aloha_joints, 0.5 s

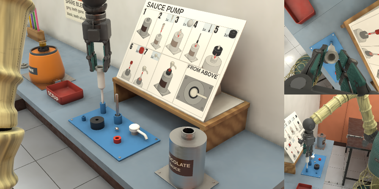R joints 152 3 2 95 -5 -57 3, 768 -236 192, 1 0 -100, 0 -100 0, 32. Torso joints 465. Camera -240 -538 599, 88 14 -45, 15 -99 -2
[2.656, 0.060, 0.033, 1.664, -0.085, -0.988, 0.047, 0.28, 0.465]

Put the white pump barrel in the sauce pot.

[2.801, 0.103, -0.006, 1.687, -0.110, -1.110, 0.007, 0.25, 0.465]
